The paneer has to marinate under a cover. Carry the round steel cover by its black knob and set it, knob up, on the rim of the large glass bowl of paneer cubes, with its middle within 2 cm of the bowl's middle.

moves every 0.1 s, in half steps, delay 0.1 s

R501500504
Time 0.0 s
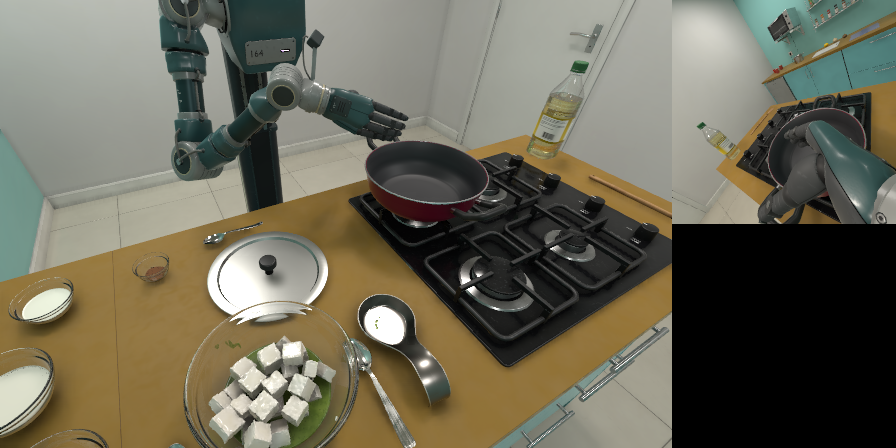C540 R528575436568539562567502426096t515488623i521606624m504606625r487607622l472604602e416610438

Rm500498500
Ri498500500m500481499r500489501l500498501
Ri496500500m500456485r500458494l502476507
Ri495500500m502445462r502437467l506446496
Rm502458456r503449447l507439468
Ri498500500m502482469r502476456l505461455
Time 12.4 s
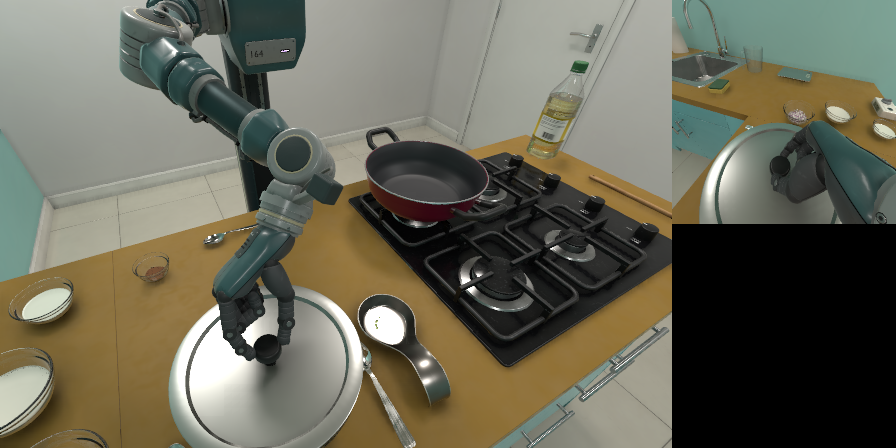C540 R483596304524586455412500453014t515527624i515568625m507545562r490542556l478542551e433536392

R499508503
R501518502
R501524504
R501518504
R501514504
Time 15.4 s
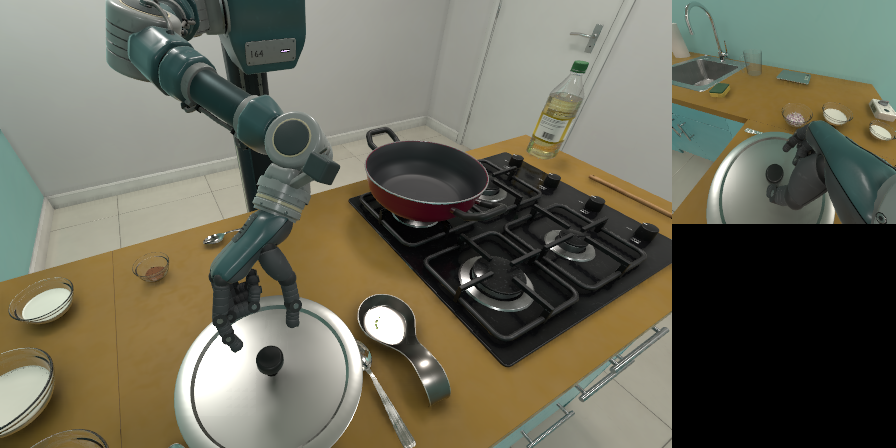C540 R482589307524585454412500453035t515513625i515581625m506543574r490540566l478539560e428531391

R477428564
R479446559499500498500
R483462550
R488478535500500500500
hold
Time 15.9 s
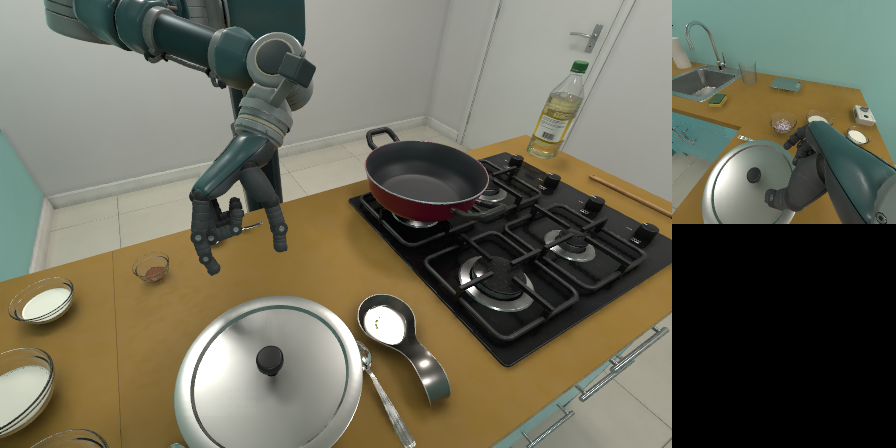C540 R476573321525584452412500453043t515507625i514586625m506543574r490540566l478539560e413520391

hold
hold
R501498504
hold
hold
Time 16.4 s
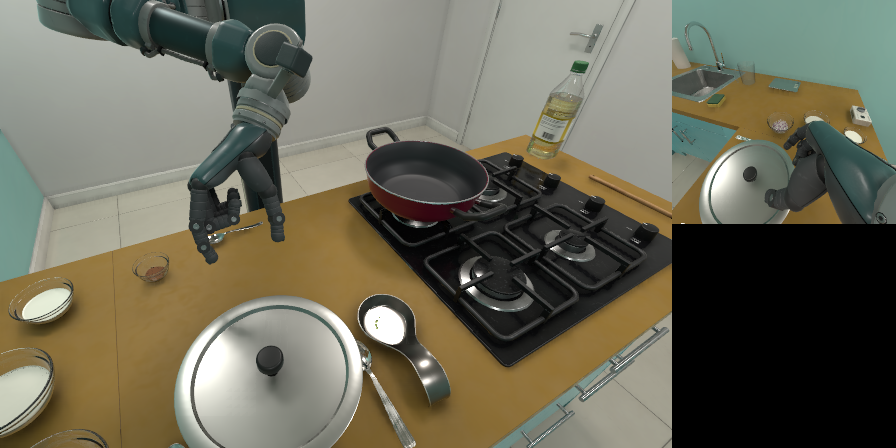C540 R475572323525584453412500453043t515507625i514586625m506543574r490540566l478539560e411519392

hold
hold
hold
hold
hold
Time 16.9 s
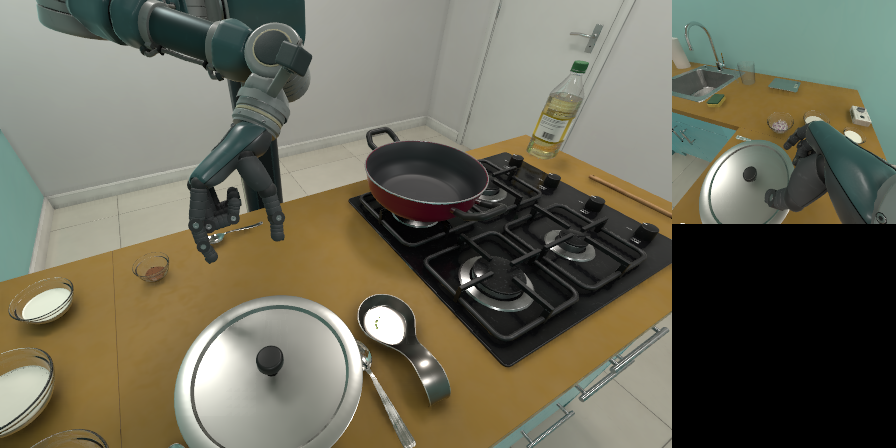C540 R475572323525584453412500453043t515507625i514586625m506543574r490540566l478539560e411519392

hold
hold
hold
hold
hold
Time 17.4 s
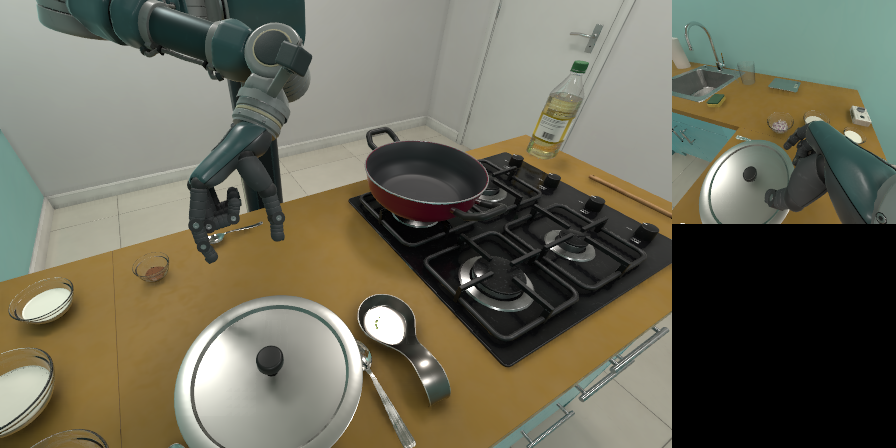C540 R475572323525584453412500453043t515507625i514586625m506543574r490540566l478539560e411519392

done
